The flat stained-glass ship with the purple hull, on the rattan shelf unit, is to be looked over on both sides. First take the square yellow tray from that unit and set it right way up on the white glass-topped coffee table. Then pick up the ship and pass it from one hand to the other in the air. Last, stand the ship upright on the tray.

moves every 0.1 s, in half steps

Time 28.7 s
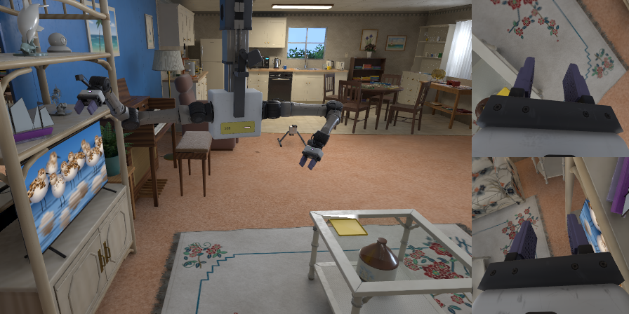C520 R333571583485552416402501519048e353602681 L594657640450574456434500575045e652598731

R401490503501540502500
R406490502501538502500
R414490500498534501500
R434490500498526501500
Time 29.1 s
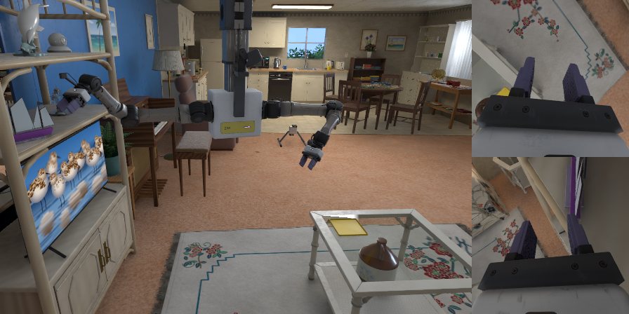C520 R313570584463552423410501544048e353597678 L594657640450574456434500575045e652598731

R457494500501518502500
R482494499
hold
R500498500498500501500
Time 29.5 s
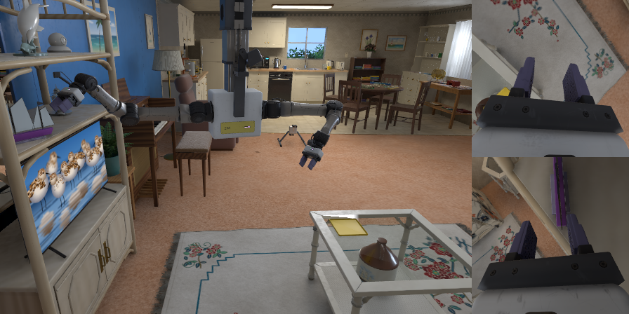C520 R308569584457552427414500551048e354595677 L594657640450574456434500575045e652598731

hold
hold
R496504498502502499497
R486506495505504496496
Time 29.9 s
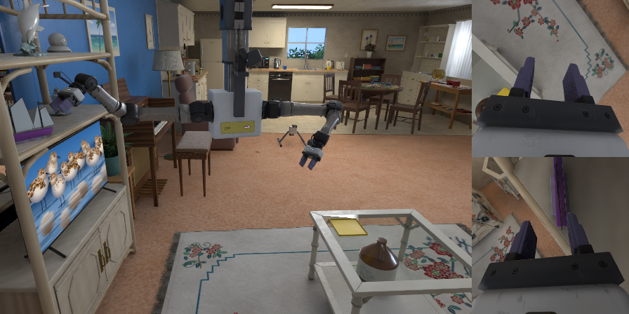C520 R307569584456552427414500551048e354595677 L594657640450574456434500575045e652598731

R477510493506506495500
R470512488508506494500
R470516480508504497495
R475516474504502499490
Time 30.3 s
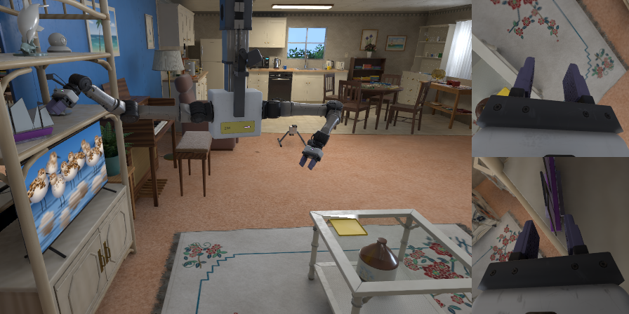C520 R302572581456557431416500554039e355590673 L594657640450574456434500575045e652598731

R478516471
R481514472
R485512477
R491508484
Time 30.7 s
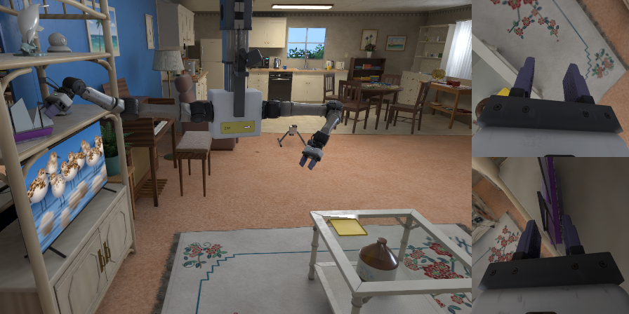C520 R298575575456558432416500554034e357586668 L594657640450574456434500575045e652598731

hold
R499500498500502500497
hold
R500500500500500500500
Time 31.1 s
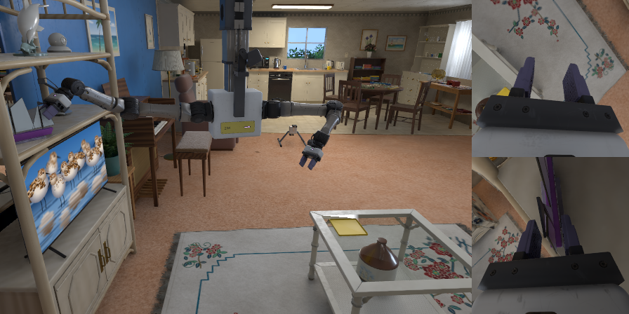C520 R297575574455558432417500555031e358585667 L594657640450574456434500575045e652598731

R500500500500500500469
hold
R500500500
hold
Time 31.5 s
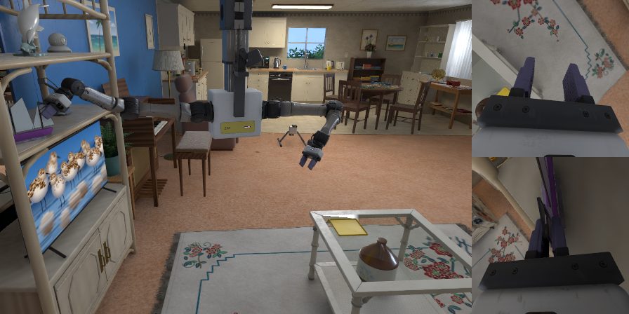C520 R297575574455558432417500555005e358585667 L594657640450574456434500575045e652598731

hold
R500500500
R500492500
R502484499
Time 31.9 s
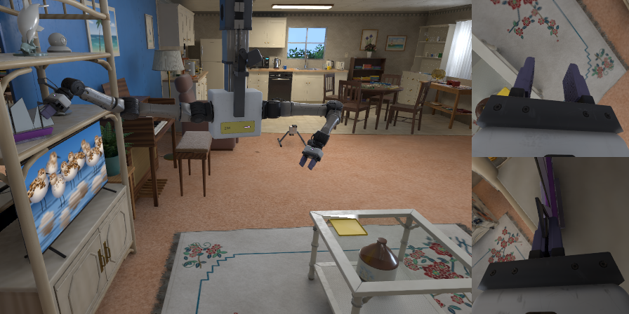C520 R297575575455558432417500555002e358585667 L594657640450574456434500575045e652598731

R502472499
R499468498
R500476500
R500490500
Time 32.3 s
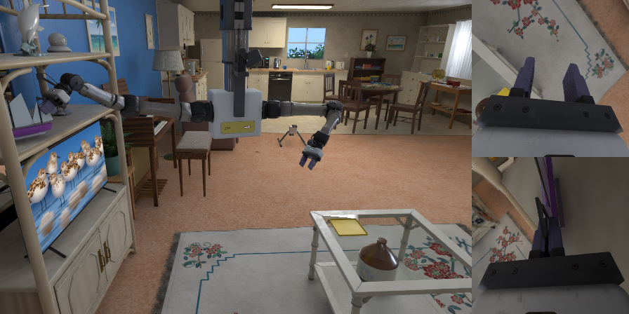C520 R297570574455558432417500555002e359581665 L594657640450574456434500575045e652598731

hold
hold
R512498503498496501500
R530498507498490501500
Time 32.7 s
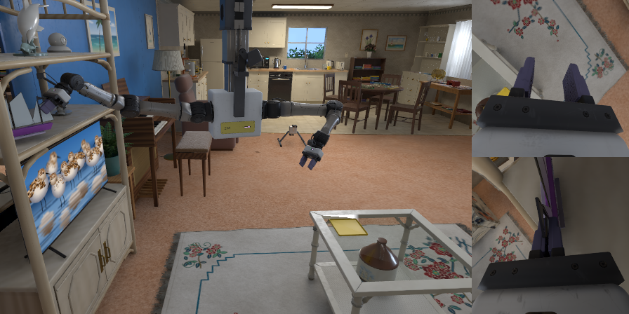C520 R298570575456558432416500554002e359582666 L594657640450574456434500575045e652598731

R557500512497484500500
R579500518497478500500
R598498523498472501500
R607498524498470501500
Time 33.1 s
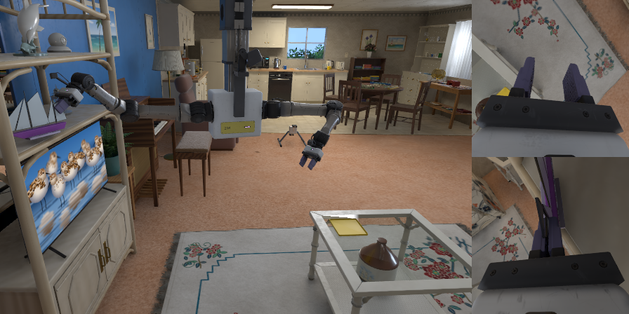C520 R313570578466558426409500542002e355591674 L594657640450574456434500575045e652598731

R612498525498470501500
R612498525498470501500
R612498525498468501500
R611498523499468498500
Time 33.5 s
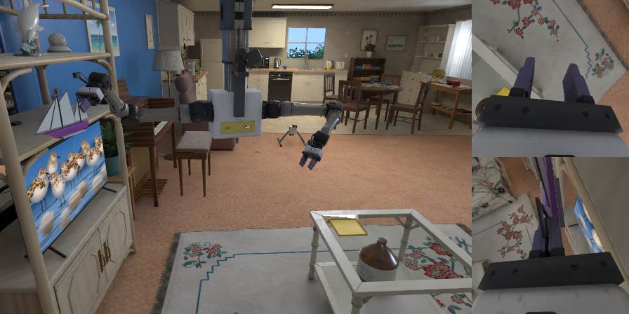C520 R336570583482557420402499521002e353598680 L594657640450574456434500575045e652598731

R611498520499468498500e501526504 Le502500499
R613496516498468501500e504524495
R609496510498468501500e502510496 Le500500500
R598496506500470500500e500496500
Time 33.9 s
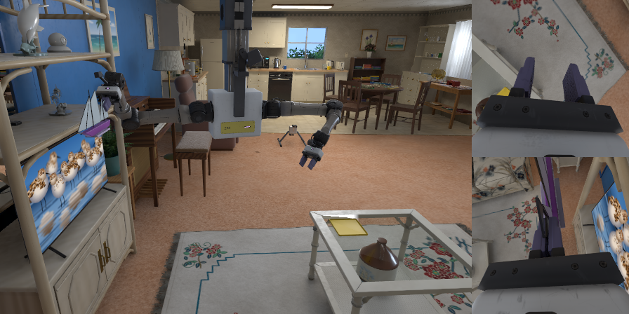C520 R359569587500557418400499499002e353602681 L594656640450574456434500575045e652597730

R572500502500478500500e500496497
R548496501497486500500
R524498499499492498500
hold
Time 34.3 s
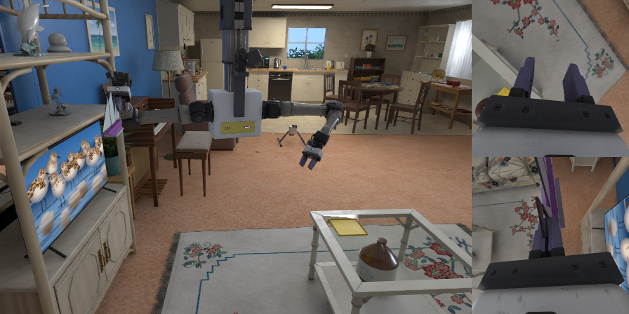C520 R371569587510557419401499487002e353601680 L594657640450574456434500575045e652598731

hold
hold
hold
R499498498497500500500 B502499505
B505499514
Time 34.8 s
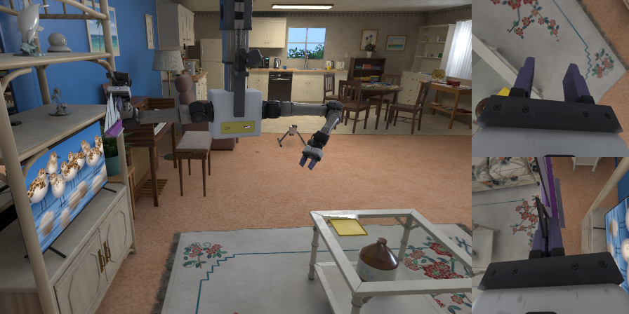C520 R371569587511557419401500486002e353601680 L594657641450574456434500575045e651598731

B509498525
B513496535
R500498500 B517494544
B520493552
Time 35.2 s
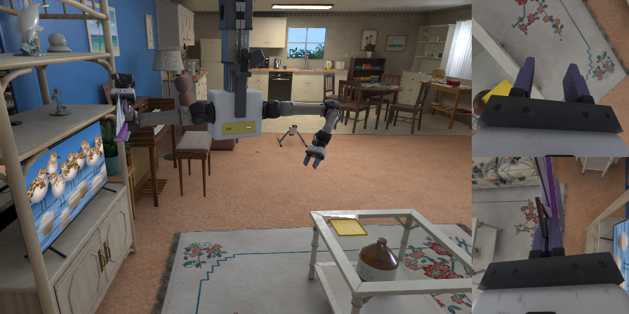C520 R384569570518557420403500477002e358601661 L601657645454574451427500569045e650598740

B523492560
B526490568
B528487574
B529484579
